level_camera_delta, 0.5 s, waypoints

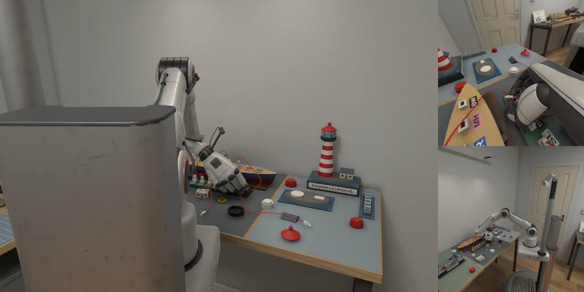R 95 517 1121, 59 78 20, 32 1 -95, 0, tips 25 53 154, 27 78 156, 9 64 90, -15 61 80, -31 59 73. Base. Camera 534, -1 29 96, 100 2 0

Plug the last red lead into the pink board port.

R500501500500500500500t504525486i505477485m500499500r500501500l501500501 B500500500
